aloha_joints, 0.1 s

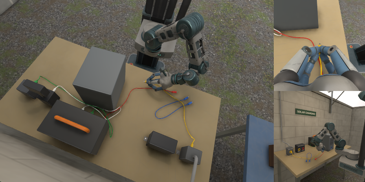R joints -13 -44 31 115 64 64 -126, 452 81 80, -2 -76 -65, -67 49 -56, 5, tips 0 -8 160, 11 0 160, 0 16 156, -15 0 156. Torso joints 540. Base. Camera 937 54 922, -43 -4 -90, -27 96 9
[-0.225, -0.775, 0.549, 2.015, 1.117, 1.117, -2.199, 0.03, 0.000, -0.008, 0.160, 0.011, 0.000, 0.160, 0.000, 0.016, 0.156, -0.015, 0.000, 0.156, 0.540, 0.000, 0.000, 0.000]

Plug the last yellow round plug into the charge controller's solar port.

[-0.230, -0.796, 0.425, 2.034, 1.213, 1.012, -2.370, 0.00, 0.000, 0.002, 0.154, -0.004, 0.000, 0.153, 0.000, 0.012, 0.154, -0.011, 0.000, 0.154, 0.540, 0.000, 0.000, 0.000]
